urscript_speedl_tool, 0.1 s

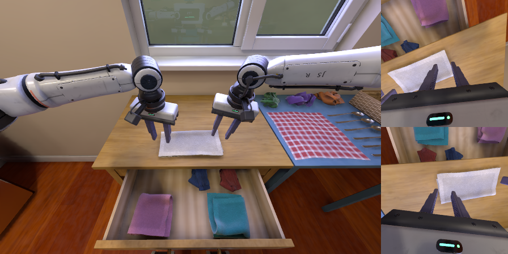R 117 383 346, -12 98 13, -97 -14 20, 43. L -111 383 326, -5 99 12, -98 -7 20, 44. Base. Head 0 45. Camera 1290, 0 71 71, 100 0 0

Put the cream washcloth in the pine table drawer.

speedl(in_tool([-0.045, 0.015, 0.004, 0.13, 0.19, -0.49]), a=5) # right
rq_move(163) # right
speedl(in_tool([-0.045, 0.004, 0.001, 0.17, 0.16, -0.48]), a=5) # left
rq_move(168) # left
set_base([0.000, 0.000, 0.00])
set_head([0.00, 0.00])
